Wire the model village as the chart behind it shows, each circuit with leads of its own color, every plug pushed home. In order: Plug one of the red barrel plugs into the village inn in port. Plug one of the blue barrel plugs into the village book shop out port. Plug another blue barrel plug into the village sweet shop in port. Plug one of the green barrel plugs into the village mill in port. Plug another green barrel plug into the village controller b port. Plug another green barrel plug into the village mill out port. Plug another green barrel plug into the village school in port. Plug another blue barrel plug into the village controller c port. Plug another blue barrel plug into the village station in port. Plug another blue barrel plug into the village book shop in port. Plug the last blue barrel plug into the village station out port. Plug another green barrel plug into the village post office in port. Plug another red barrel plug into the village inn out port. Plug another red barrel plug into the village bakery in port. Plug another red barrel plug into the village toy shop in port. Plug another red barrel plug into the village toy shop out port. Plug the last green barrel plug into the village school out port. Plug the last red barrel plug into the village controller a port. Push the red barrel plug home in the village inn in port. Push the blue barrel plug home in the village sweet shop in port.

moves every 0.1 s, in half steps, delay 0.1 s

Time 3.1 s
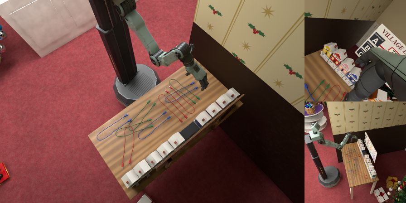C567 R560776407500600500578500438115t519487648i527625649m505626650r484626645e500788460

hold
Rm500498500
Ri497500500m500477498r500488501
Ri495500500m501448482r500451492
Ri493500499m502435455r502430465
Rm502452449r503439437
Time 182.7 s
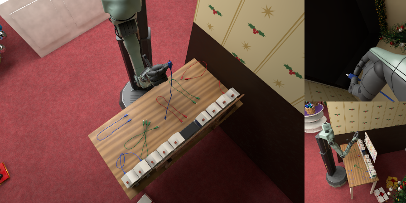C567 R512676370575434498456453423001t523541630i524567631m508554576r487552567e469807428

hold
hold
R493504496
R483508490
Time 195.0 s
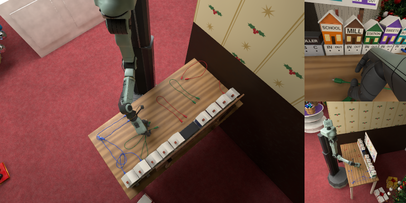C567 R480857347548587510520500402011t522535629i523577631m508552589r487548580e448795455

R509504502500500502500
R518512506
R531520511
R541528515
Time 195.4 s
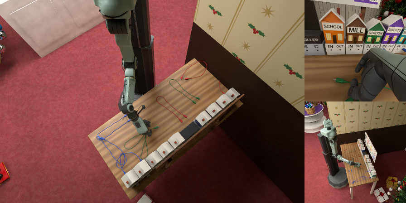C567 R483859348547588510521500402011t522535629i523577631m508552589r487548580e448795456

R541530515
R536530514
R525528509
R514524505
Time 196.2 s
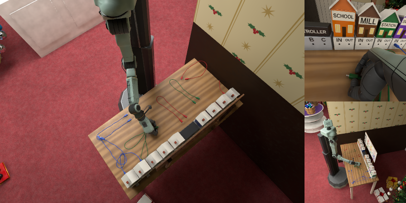C567 R493869352547588510521500402011t522535629i523577631m508552589r487548580e447795456

R500500500
hold
R500500500502500500500t500501500i500498500
Rt500504500i500495500
R500500500
Ri501495500
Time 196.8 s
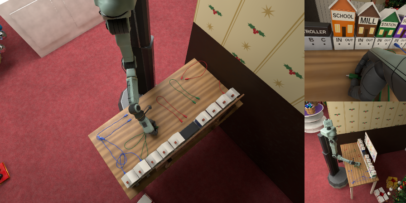C567 R493869352547587510520501402007t522537629i524574631m508552589r487548580e447795456

Rt501502500i501495500
Ri501495500
Rt500502500i500495500
Rt500502499i500497498r500500499
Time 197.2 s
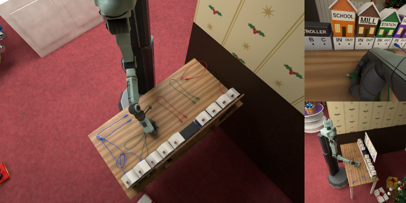C567 R493869352547587510520501402002t522539629i525569631m508552589r487548580e447795456

Rt501509496i502490495m500500497r500500497
Rt502516492i503484491m500500496r500500496
Rt502518491i503483490
R500492500m500500496r500500496
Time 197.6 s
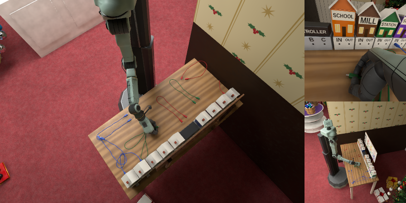C567 R493869352547587510520501402000t523541628i527567631m508552586r487548577e447795456

R500482500t502518491i501483489m500500496
R500468500m500500496r500500497
R496454501m500500496r500501497
R487442505500502500500
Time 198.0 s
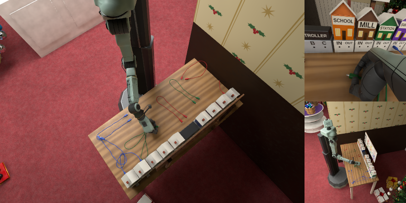C567 R493863352547588510520501402000t521541629i524567631m508552582r487548573e447795457

R478432509500504500500m500500496r500501497
R464422515504506499500
R453416519508506500500m500501497r500501497
R445414521511504504500
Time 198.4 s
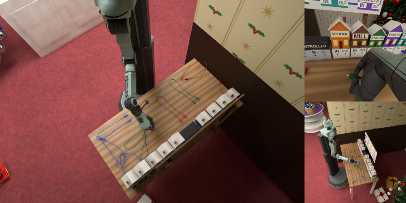C567 R486848354548587510516502401000t521541629i524567631m508553577r487549570e447794463

R444414524514504505500
R444414524516508507500m500501499r500502499
R442414526514512509500
R443412528512516509500
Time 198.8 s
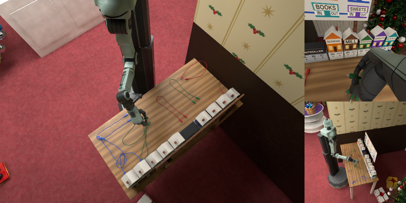C567 R474828360545588515510511401001t521541629i524567631m508554576r487551568e449794465

R445412527510520508500
R450410522505524503500
R456408514503526495500
R468408503499528480500
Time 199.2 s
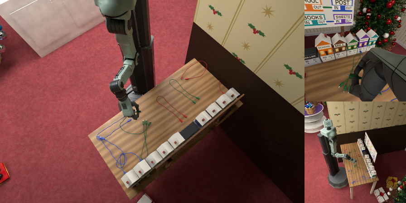C567 R461806366546588509490516402001t521541629i524567631m508554575r487552567e451794464

R482412494496526464500
R491416488492524450500
R494416485491522443500
R495412489490520439500
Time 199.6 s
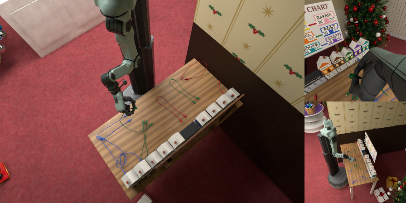C567 R459788364570572496477516404001t521541629i524567631m508554575r487552567e452795461

R496408491490518439500
R498406490487516437500
R500400490487514437500
R502394489488510439500
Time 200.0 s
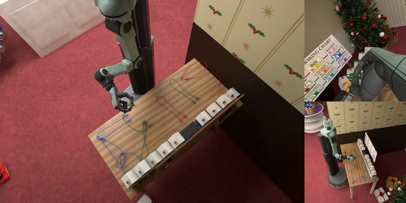C567 R460766361592533480473520406001t521541629i524567631m508554575r487552567e454795460

R503390485486504442500
R502390483488498447500
R502388481487494454500
R503386479487492462500
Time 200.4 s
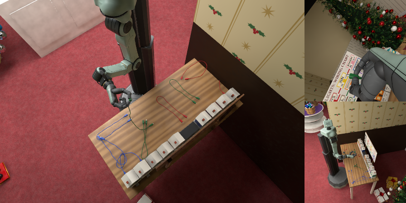C567 R461740358597492477479521404001t521541629i524567631m508554575r487552567e453795457

R503384479486488468500
R504382481486488475500
R503382479487488480500
R505382478487488487500
